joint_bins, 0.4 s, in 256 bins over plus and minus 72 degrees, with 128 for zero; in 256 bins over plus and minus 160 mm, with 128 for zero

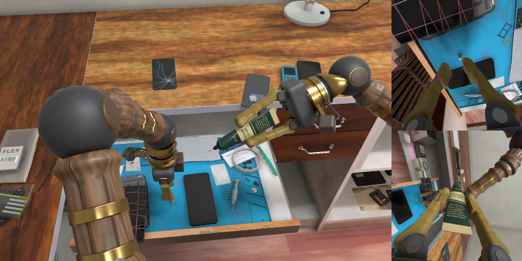R joints 80 28 124 99 125 62 -101, 412 47 343, -24 91 -35, 36 41 84, 28. L joints 134 12 16 101 -30 -38 113, 475 208 81, 0 -3 -100, 100 -6 0, 24. Torso joints 242. Camera -19 187 812, 68 -7 -73, -10 -100 0

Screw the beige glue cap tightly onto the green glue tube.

123 128 138 128 131 130 74 64 124 127 127 125 127 129 126 61 128
